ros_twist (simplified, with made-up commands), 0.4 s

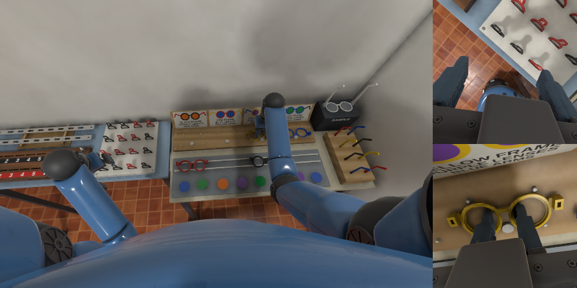R 551 -243 19, 0 0 -100, 1 -100 0, 31. L 369 399 155, 32 20 -93, 53 -85 0, 94. Base. Camera 95 -4 801, 47 -3 -88, -6 -100 0

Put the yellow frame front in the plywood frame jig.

right_twist: {linear: {x: 0.000, y: 0.000, z: -0.004}, angular: {x: 0.00, y: 0.00, z: 0.00}}
right_gripper: {position: 0.045}
left_twist: {linear: {x: 0.000, y: 0.000, z: 0.000}, angular: {x: 0.00, y: 0.00, z: 0.00}}
left_gripper: {position: 0.094}
cmd_vel: {linear: {x: 0.000, y: 0.000}, angular: {z: 0.000}}
